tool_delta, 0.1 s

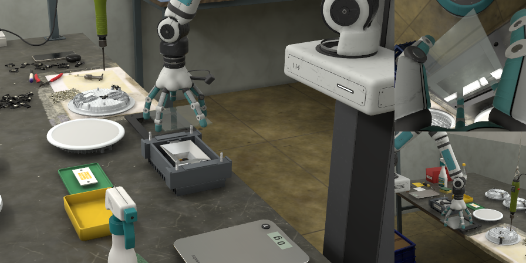R -61 681 1703, 1 100 0, -92 1 -39, 151, tips 0 -84 147, 112 -36 129, 48 68 148, -49 68 147, -111 -36 130. Camera 716, 0 39 92, 100 0 0

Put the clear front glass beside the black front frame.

R500500510500499500485t500511502i499500501m497494502r503493503l500500500
